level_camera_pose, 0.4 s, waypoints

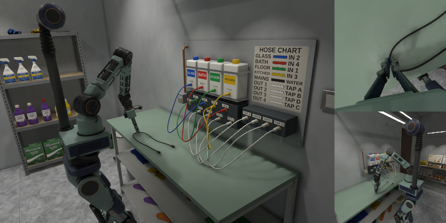R -267 670 1596, 22 97 7, 31 0 -95, 5. Base. Camera 700, -2 32 95, 100 6 0
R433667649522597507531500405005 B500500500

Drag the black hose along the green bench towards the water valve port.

R431668656522597507528501404000
